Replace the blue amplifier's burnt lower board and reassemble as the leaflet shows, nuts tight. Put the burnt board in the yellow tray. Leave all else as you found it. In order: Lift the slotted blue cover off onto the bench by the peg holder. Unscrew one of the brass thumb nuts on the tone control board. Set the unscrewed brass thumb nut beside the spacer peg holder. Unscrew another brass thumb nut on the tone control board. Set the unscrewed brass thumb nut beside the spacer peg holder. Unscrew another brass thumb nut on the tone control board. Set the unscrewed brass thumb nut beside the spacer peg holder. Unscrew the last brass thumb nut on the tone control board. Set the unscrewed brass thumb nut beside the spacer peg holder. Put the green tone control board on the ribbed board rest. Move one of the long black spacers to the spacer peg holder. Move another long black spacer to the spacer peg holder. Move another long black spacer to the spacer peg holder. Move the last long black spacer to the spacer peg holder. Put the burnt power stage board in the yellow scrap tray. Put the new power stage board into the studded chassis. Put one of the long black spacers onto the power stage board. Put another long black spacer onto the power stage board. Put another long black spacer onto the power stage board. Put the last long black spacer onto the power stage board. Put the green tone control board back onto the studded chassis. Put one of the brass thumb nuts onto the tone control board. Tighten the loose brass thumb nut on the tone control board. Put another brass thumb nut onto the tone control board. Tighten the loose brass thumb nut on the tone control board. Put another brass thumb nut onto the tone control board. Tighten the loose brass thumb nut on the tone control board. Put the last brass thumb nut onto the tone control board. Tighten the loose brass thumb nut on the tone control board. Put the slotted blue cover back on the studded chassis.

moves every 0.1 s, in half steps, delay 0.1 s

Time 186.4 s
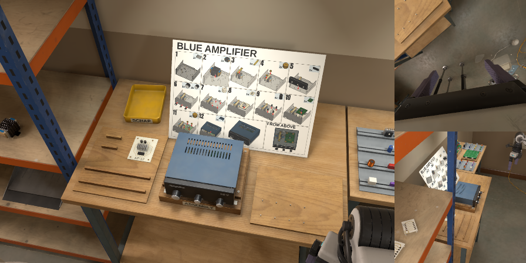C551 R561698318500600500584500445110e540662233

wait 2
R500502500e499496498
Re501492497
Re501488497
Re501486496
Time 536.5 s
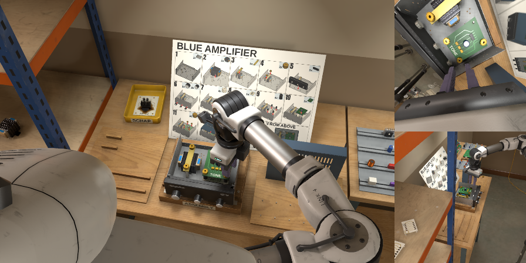C551 R512712394500600500547499588024e551645314

R560500463500402500500
R564506465500398498503e505526444
R566510472500396498500e505530448
R567514476500396498500
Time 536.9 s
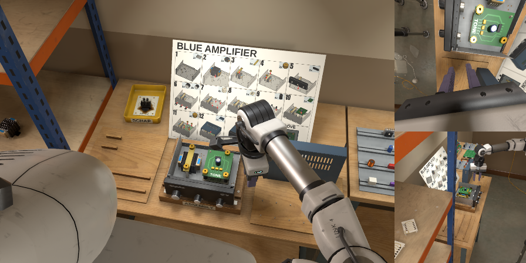C551 R524712387500600501485499599027e552649301

R567518478500398498500
R567520480498398498500
R567518482498398498500
R569520482500398500500
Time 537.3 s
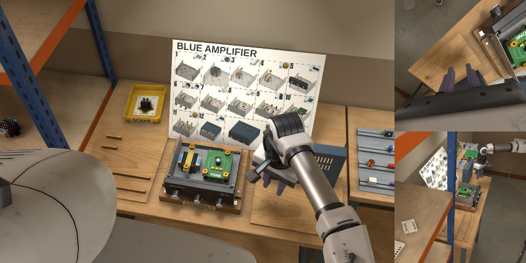C551 R540716381500600500415500552027e553654293

R569520482500398500500
R569520482500398498500
R567518482500396498500e497520478
R567518480500396500500
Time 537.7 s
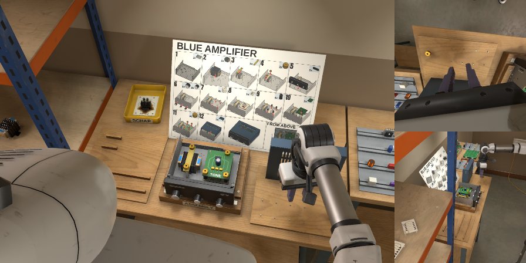C551 R555720377500600500402500478027e552657288

R567518482500398500500
R569518482500400498500
R563520481500406498500
R555516485500418500500
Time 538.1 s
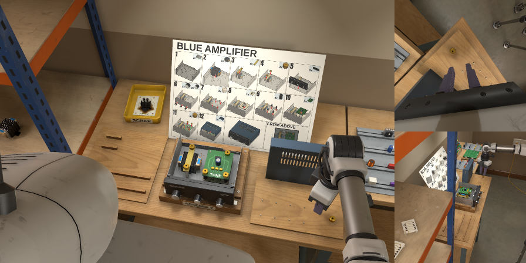C551 R570724373500600500444500417027e552661285

R539510490500440500500
R522506495500464498500
R508502496500484498500
R502500498
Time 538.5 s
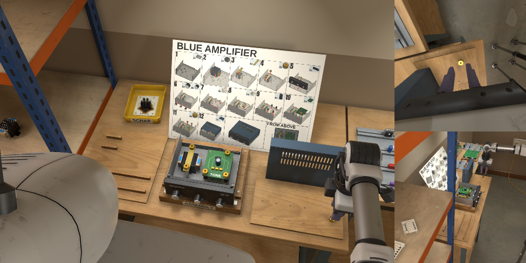C551 R577727371500600500480500402027e552662284

hold
hold
R498518500
R498534498
R498538498
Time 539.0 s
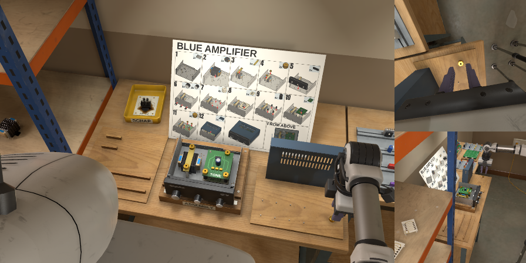C551 R577727370500600500480500402027e552663284

R500530500
R500520500
R500510500
hold
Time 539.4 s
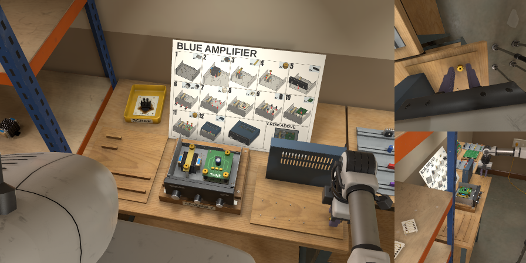C551 R577735370500600500480500402027e552666284

hold
R500500500500500500480
hold
hold
hold
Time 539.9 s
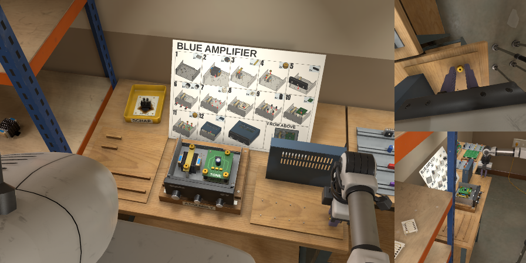C551 R577735370500600500480500402022e552666284

hold
hold
hold
hold
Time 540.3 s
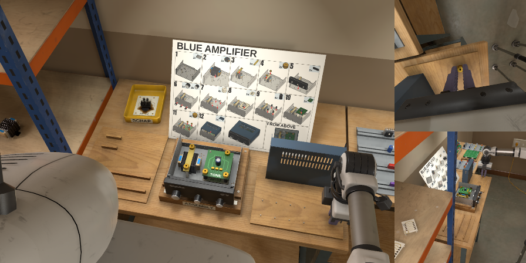C551 R577735370500600500480500402013e552666284

R500490500
R500476500
R498454500
R496440502500498500500
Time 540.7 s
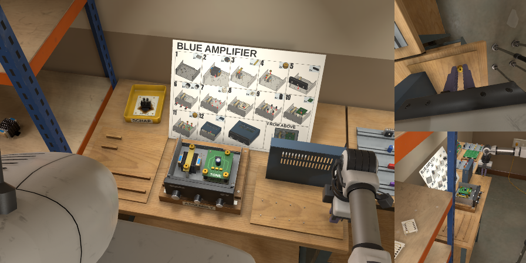C551 R577731370500600500480500402013e552665284

R484440507500490500500
R467450512500480500500
R441462523500462500500
R414474531500448500500
